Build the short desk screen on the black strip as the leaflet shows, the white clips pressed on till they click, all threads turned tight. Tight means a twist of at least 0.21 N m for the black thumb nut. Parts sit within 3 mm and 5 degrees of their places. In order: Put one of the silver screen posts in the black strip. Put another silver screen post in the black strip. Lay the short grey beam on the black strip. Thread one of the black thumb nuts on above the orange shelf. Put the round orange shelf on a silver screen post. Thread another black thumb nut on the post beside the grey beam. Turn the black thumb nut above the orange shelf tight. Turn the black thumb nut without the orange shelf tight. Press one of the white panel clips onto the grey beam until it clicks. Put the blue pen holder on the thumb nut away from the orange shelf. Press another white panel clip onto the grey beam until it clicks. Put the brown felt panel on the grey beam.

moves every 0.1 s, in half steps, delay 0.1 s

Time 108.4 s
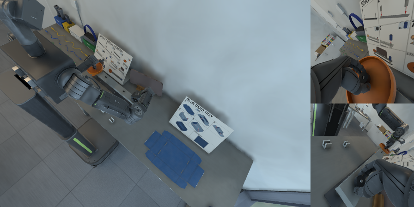C560 R493777409500600500409500542026t512519604i520558605m505559605r492534555l482532550e492698341 L396775488500600500557500418027t513481604i520441605m505441605r492466555l482467550e361726409

R496498498500504500500m500496500 L498500499500504500500m500499500
R498498499500520500500t500502500i500499500m501500500 L498500499500520500500t500498500i500503500m500503499e465506511
R498500499500542500500t501509498i499494499m500497498l500501499 L498500499500542500500t501492498i499506499m500507498r500500498l500500498e427508524
R498500499500580500500t501513498i499493499m500495498r500500498l500500498 L496500500500578500500t501491498i499507499m500508498e376506540
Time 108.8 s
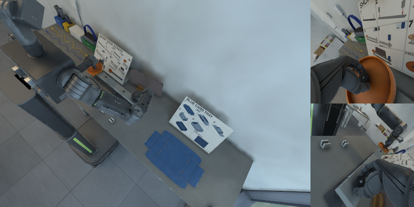C560 R493777409500600500412500547026t512518604i520557605m506557605r492534555l482532550e492698341 L396775488500600500552500415025t513479604i520441605m505441605r492466555l482467550e360726409

R496500498501610498500t501510498 L496500498499610497500t501488497m500508497r500500497l501500498
R497498496501628498500t502512498i499494499r500500498l501500498 L496500498499628497500t501486496i500506498m500508497l501499498
R496498498503632499500t503514497i499492498m499493498r500500498l501500498e468500421 L497500496499634497500t501483495i499507498m500509497r500500498
R493498501504632502500t504516496i499491497m499491497r500500498e430540426 L499498497501636498500t500481494i499509497r500500498l500500498
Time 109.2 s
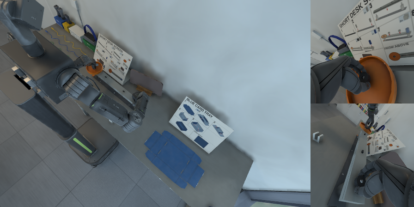C560 R493777408501600498455502589023t511521604i520557606m506557605r492534553l483533547e491695329 L396776488500600500494500400023t514478604i520443605m505443605r492466552l483467547e338726416

R492498503504634500500t504518495i499489497m499489496r500500498l500500498 L501498498501636498500r500500498l500500498
R496498503504638500500t505519494m500490496r500500498l500500498 L502498496499640497500i499508498m500510496r500500498
R503496499504644497500t506520494i499494498r500500498 L500498496497642496500t503482494r500500498l500500498
R504498496502646496500r500500498l500501498 L496498498497640496500e468376679
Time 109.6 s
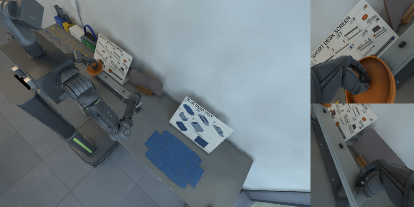C560 R492777409499600499529501596021t510520604i520552604m505556605r492534550l483533545e476705319 L397776487499600500424500435022t509479604i520445604m505443605r492466550l482466545e315715437

R505498494500644496500r499501498 L492498503498632499500t508480494i500503499r500499498l500499499
R502500492499642497500e335574596 L491498509500630500500
R502498492498642499500e379552611 L495498506501634498500
R501498494498644499500t501518495i499493498m500489496r500501499l500501499 L501496503498640495500t499483495i499506499m500511496r499499499l500499499
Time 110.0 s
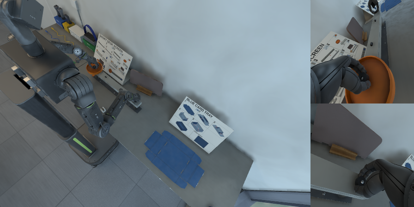C560 R493777409499600501590500544021t514522604i520555605m505557605r491535548l482534543e445722327 L396776487498600500400498508021t517476603i520444604m505442605r492466548l482466544e313697463

R500496496499646497500e400520662 L503496499496644494500t496485495i498508498
R497496496497622496500t497517495i498491498r500501499e406504659 L503496499497622496500
R495498497498576499500t496512497i498495499m500493498l500501500 L503496499499578497500t495485495m500512496r500499500
Rt497514496i498494499m500492497
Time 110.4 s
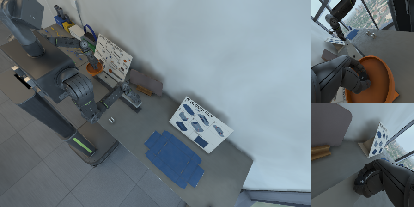C560 R493777409500600501595500468021t515521604i520554605m505557605r492536547l482535543e428727351 L395776488500600500433501574021t517476603i520444605m505442605r491465547l482465543e326698470

R494498495t499515496i498492498m500489496
Rt500517495i498491497m500488495
Rt499516495 Lt495484495i499506499
Rt498512496i499492497m499490496 L505496498500500500500t496488496i499505499m500509497
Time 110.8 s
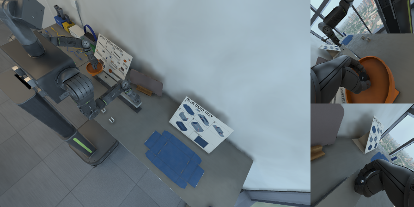C560 R493777409500600501592500460022t514522604i520556605m506558606r491536547l482535543e424726357 L395776488501600500440501580021t516477604i520444605m505442605r491464547l482465543e329698471

Rt499504499i500497500m500497499 Lt499496499i500502500m500503499
R496500496499490502500t500499500i500501500m500501500 L505498498500492500500t501500500i500499500m500499500
R498500495500454500500t500498500i499501500e529504438 L503498499500456500500t500501500e474494494
R500500496500414500500t499498500i499501500m500501500 L503500499502414501500t500501500i500498500m500498500
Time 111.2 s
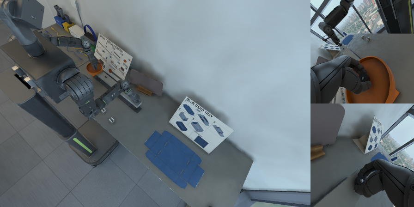C560 R493777409500600500593500463025t515522604i521558606m506560606r491536547l482535543e424726357 L396776488500600499438501578024t517479604i520443605m505441605r491464547l482465543e329698471

R500500496500382500500t499497500i499502500m500502500e573496360 L501498498502384501500t499502500i500498500m500497500
R497500496499368502500t499496500i500505500m500504500r500499501l500499501 L502498496502372501500t500503500i499497500m500497500
R496500498500366500500t499495500i500504500m500502500r500499504l500500502 L503498495498370499500e431498458
R498500499500366500500t499498500m500501499r500499503l500499503 L505496494499372497500t500501500i499499499e444528433
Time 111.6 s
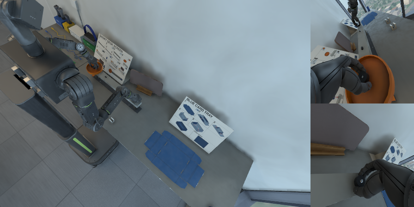C560 R493777409500600499597500525032t514517604i521561606m506563606r492535548l482535543e434726338 L395776488498600500403498526030t516481604i520439605m505438605r491464547l482465543e318696468

R497500501502366501500r500499505l501497504 L507496495500372496500e461564395
R496498498501364503500r500499504l501498504 L507494499502368496500t499501500r500500501l500501502e487594361
R496498496501364503500r500499504l500500503 L503496504504364497500t498502501i501500501r500503503l500501503
R497498492501366503500r500500502l500500502 L495498506504362500500t497502501i501499501r500502505l500502505
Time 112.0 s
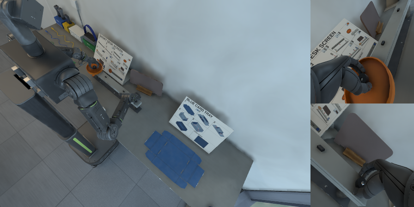C560 R492777410501600499552500586034t513516604i520562606m506563605r492534553l482533548e458716321 L397776487500600498411499455031t516482604i519439604m505437605r492464548l482465544e311704454

R504498488501370503500e669378530 L491500504504364502500r500501503l500501503
R510498485499376502500r500500501e624406547 L489500504503368504500t498500500r500500502l500500502
R513498488499378502500t499500500l500500501 L491500500501368503500r500500502l501500501e622560392
R507494495501374503500 L494500499501366503500l501500501e632542426
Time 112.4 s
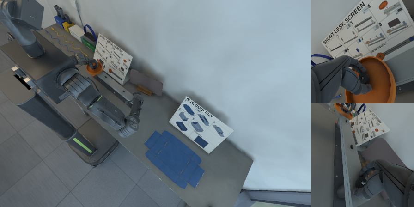C560 R492778409501600498479502598034t513516604i520562606m506563605r492534555l482533549e486698323 L397776488501600499467499406033t513484605i520438605m505437605r492466552l481466548e323721427

R500492500503368504500 L496498500501364503500r500500502l500500501e650528439
R497492501503366504500 L496496503501366503500r500500502l500500501e692514427
R497494501503394504500 L499498497501396503500l500500501e676500432
R498496499503436504500 L500500491498438504500
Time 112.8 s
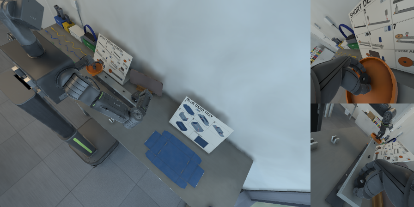C560 R493777409501600499419501558034t512516604i520563606m506563605r492534556l482533550e492697335 L396775489502600500541499409034t513484605i520438605m505437605r492467555l482467549e346727415

R496496498 L498502490
hold
hold
hold
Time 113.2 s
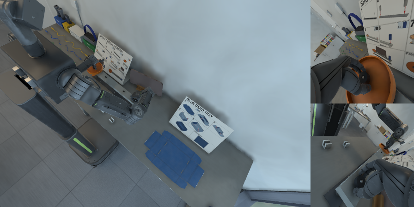C560 R493777409500600500409499542034t512516604i520563606m506563605r492534556l482533550e492698341 L396776487501600499557499418034t513484605i520438605m505437605r492466555l482467549e360726409

Rt500503500i499495499m500497500 Lt500496500i500504500m500504500l501501501
R500500500t500504500i499494499m500495500 Lt500494500i500505500m500505500
Rt500504500i500495500 Li500505500m500505500
Rt500499500i500496500m500495500 Lt500495500i499500500m500506500
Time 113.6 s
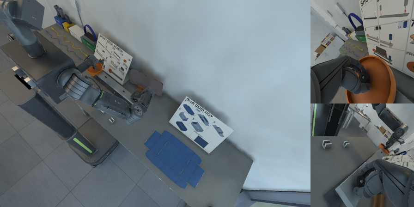C560 R493777409500600500409500542028t513518604i520558605m506559605r492534556l482533550e492698341 L396776488500600499557499418026t513480605i521441605m505441606r492467555l482467550e361726409

Ri500501500m500496500 Lt500497499i499502499m500502499
R498498499499504497500m500495500 L498498499500504500500t501489497i499507499m500505498r500499499l500499499
R498498499498520499500t500505499i500498499m500499499 L498498499500518500500t501482494i499510497m500508496r500500497l500500498e465504511
R498498499500542500500t501513498i499493499m499496498r500500498l501500498 L498498499502542501500t501486496i499508498m500507497e427506524
